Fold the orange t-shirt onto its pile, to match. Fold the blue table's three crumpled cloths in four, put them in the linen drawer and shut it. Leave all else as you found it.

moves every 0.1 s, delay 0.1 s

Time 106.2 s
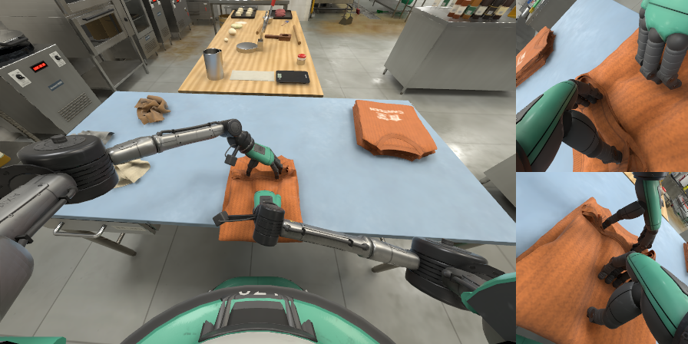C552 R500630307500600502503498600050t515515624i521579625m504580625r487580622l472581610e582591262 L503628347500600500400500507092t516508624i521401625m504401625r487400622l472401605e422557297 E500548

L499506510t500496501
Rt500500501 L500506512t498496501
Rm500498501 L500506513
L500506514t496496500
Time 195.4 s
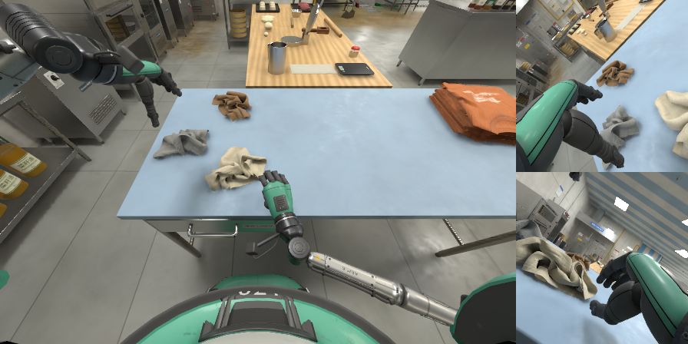C553 R502618325479563574487423562031t515525624i521570625m504571626r487572622l472574609e591594238 L438563352504599517475517405096t515512623i521398626m504394625r487393621l472395602e377547260 E500548

R492505511504503499500
R493504512504503499500
R494504512504503499500
R495504513503503499500
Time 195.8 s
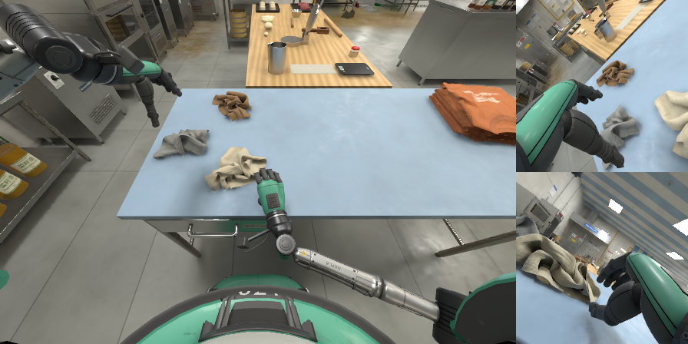C553 R499621330483559579489419558035t515522624i521571625m504572625r487572622l472574609e584597240 L438563352504599517475517405096t515512623i521398626m504394625r487393621l472395602e377547260 E500548

R496504513502502500500
R497503513
R499501513
R500500512
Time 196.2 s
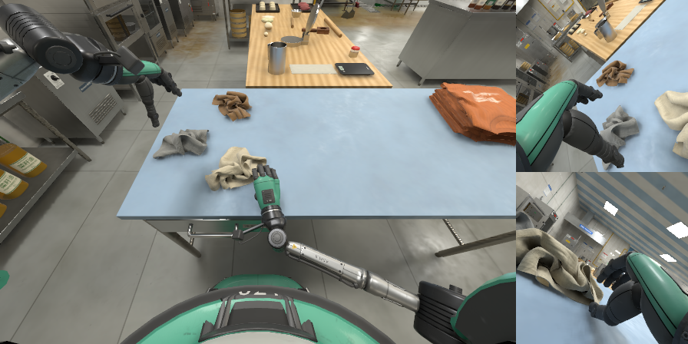C553 R497622335485557581490418556035t515522624i521571625m504572625r487572622l472574609e581598243 L439563352504599517475517405096t515512623i521398626m504394625r487393621l472395602e377547260 E500548

R500500510
R500500509
R501499509
R501499508
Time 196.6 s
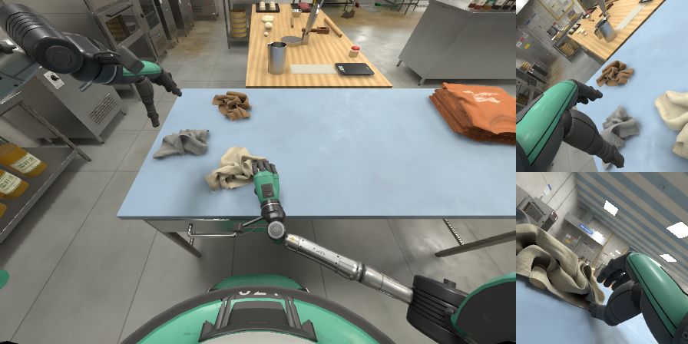C553 R497622339485557581490418556035t515522624i521571625m504572625r487572622l472574609e580598245 L439563352504599517475517405096t515512623i521398626m504394625r487393621l472395602e377547260 E500548

R501500506
R501500505
R501500504
R500499503
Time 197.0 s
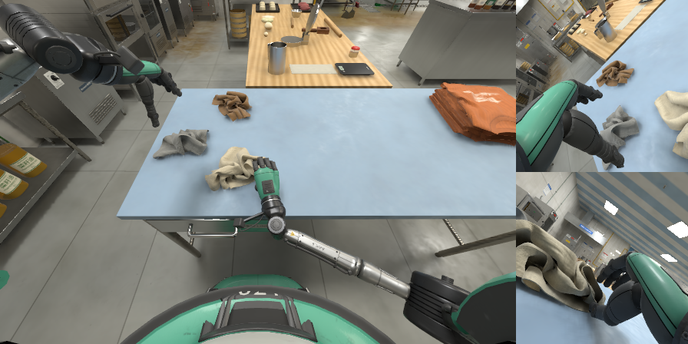C553 R497622342485557581490418556035t515522624i521571625m504572625r487572622l472574609e579598247 L438563352504599517475517405096t515512623i521398626m504394625r487393621l472395602e377547260 E500548

R500499502
hold
R501500501
hold
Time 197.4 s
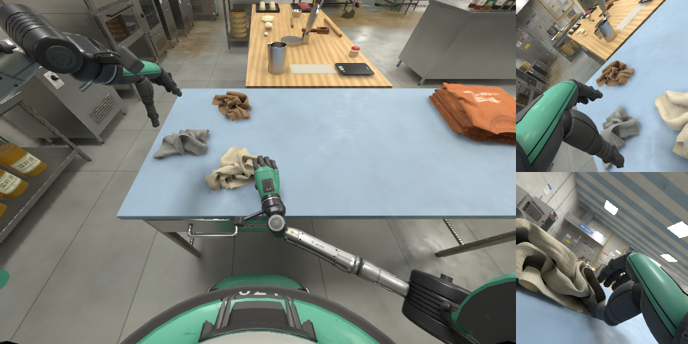C553 R497622343485557581490418556035t515522624i521571625m504572625r487572622l472574609e579598247 L438563352504599517475517405096t515512623i521398626m504394625r487393621l472395602e377547260 E500548

hold
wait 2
Rt500501500i500501500r500496500l500496500
R500500499t500506499i500498500m500499500r500495500l500495500
Rt500501500i500499500m500498500r500499500l501499500
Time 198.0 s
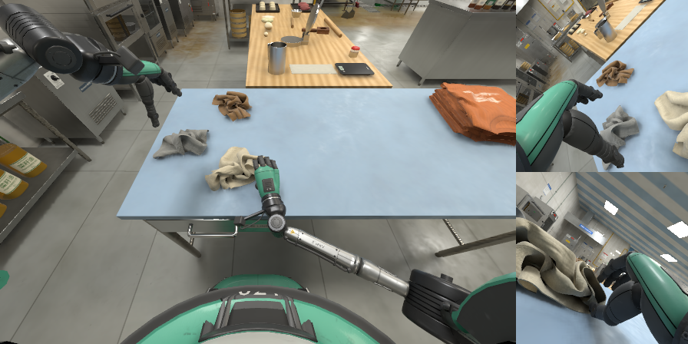C553 R498622343485557581490418556033t515524624i521572625m504572625r487569622l472571609e579598247 L438563352504599517475517405096t515512623i521398626m504394625r487393621l472395602e377547260 E500548

Rt500503500m500499500r500498500l501498500
Rt501507499i500497500m500497500r500498500l500498500
R501499499t501514497i500493499m500496499r500497500l500497500
Rt501515496i500492499m500495499r500497500l500497500
R501500499t501511497i500493499m500495499r500497500l500497500
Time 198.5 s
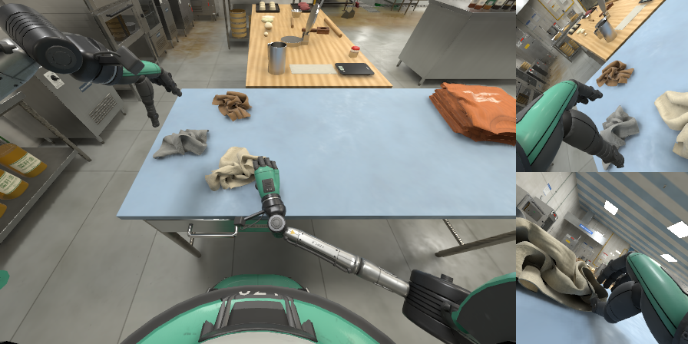C553 R498622343485557581490418556021t516532623i521567625m504569625r487567622l472569609e579598247 L439563352504599517475517405096t515512623i521398626m504394625r487393621l472395602e377547260 E500548

Ri500495499m500496499r500497500l500497500
Rt500504499i500496499m500497499r500497500l500497500
R501500499m500497500r500497500l500497500
Rt500503500i500498500l500497500
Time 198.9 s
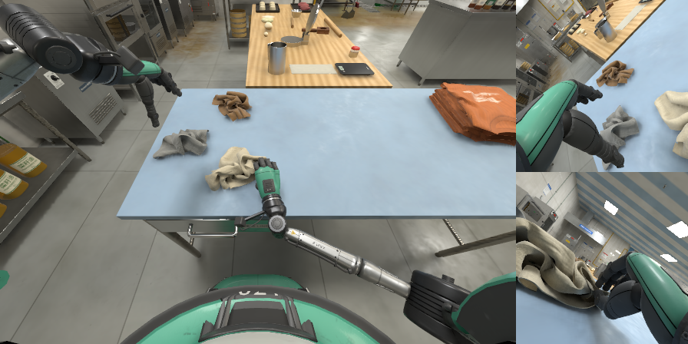C553 R498622343485557581490418556003t517543620i521559623m504563623r487563622l472564609e579598246 L438563352504599517475517405096t515512623i521398626m504394625r487393621l472395602e377547260 E500548

R501500499i500498500m500498500r500498500
Rt500503500i500497500m500498500r500497500l500498500
R500500499t500503499i500496499m500497500l500498500
R500500499t500504499i500495499m500497500r500497500l500497500
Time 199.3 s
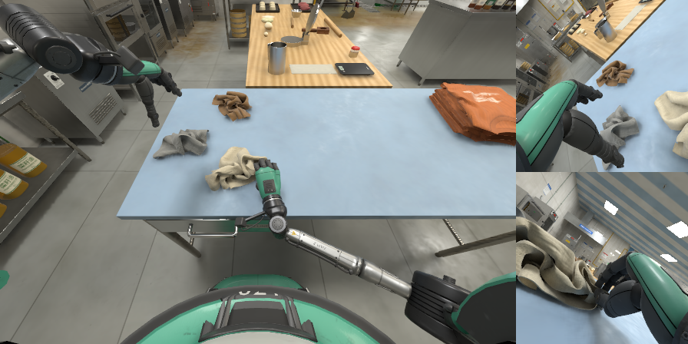C553 R498622342485557581490418556000t517545620i521559624m504560624r487559622l472562609e580598246 L438563352504599517475517405096t515512623i521398626m504394625r487393621l472395602e377547260 E500548

R501500499t500505499
R501500499m500498500r500498500
R501499499t500506498i499494498m500497499r500498500l500498500
Rm500496499r500498500
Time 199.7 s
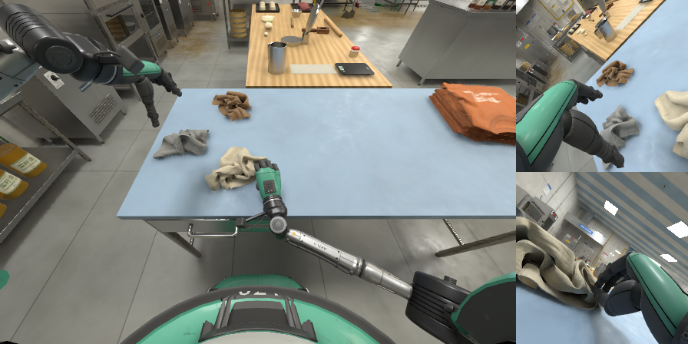C553 R499622342485557581490418556000t517545621i521558624m504559624r487557622l472559609e580598246 L438563352504599517475517405096t515512623i521398626m504394625r487393621l472395602e377547260 E500548

R501500499
Ri500493498
R500500499t500506498l501499500
Rr500499500
Rt500507497i500493498m500497499
Rl500499500
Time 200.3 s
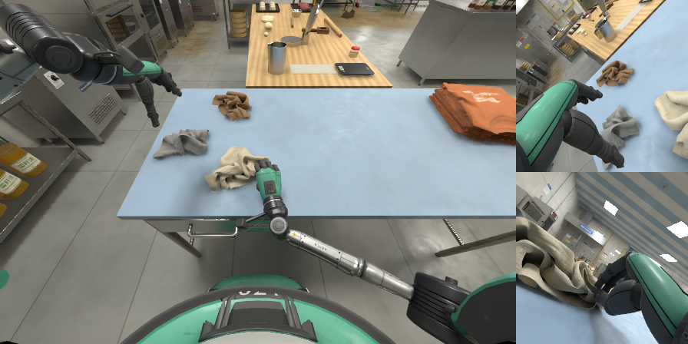C553 R499622342485557581490418556000t517545621i521558625m504556624r487554622l473556609e580598246 L438563352504599517475517405096t515512623i521398626m504394625r487393621l472395602e377547260 E500548

hold
R500498500r500499500
R501496500499500500500
R501493500i499493497
R501489500498499500500
R501486501498499501500
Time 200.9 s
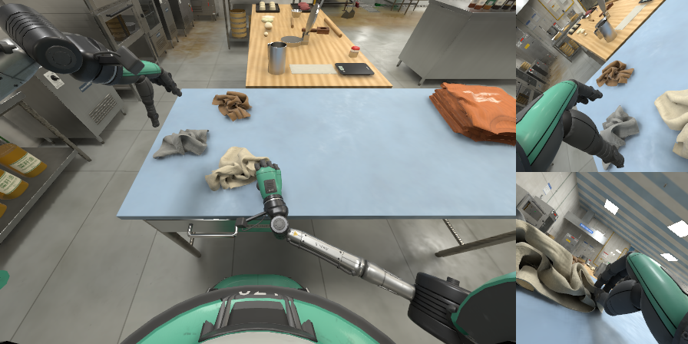C553 R499620342485558580490419557000t517545621i521558625m504556624r487553622l473556609e581597246 L438563352504599517475517405096t515512623i521398626m504394625r487393621l472395602e377547260 E500548

R502483502497499501500e508495504
R502480502497498501500
R503477502496498501500
R503474503496498501500
